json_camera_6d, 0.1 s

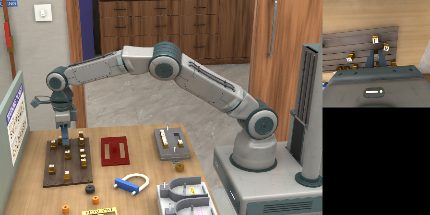R -329 113 1537, 0 92 40, -17 -39 90, 12. Base. Camera 737, 0 -92 -39
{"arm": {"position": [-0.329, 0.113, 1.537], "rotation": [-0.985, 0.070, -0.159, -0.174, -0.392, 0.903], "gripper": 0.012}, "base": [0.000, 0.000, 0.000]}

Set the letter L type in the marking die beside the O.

{"arm": {"position": [-0.329, 0.111, 1.536], "rotation": [-0.985, 0.070, -0.159, -0.174, -0.391, 0.904], "gripper": 0.000}, "base": [0.000, 0.000, 0.000]}
